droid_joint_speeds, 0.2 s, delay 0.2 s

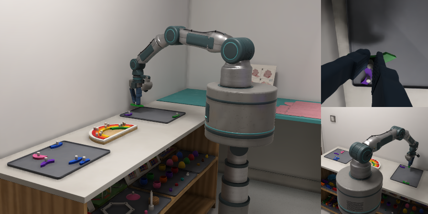R joints 38 76 50 0 54 -94, 606 -453 833, -1 1 -100, -83 56 1, 10. Torso joints 289. Base. Camera 195 1769 1332, 11 -97 -23, -99 -12 2

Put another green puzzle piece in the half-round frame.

[-0.29, -0.31, 0.59, 0.01, -0.25, 0.95, 0.91, 0.000, 0.000, 0.000, 0.00]
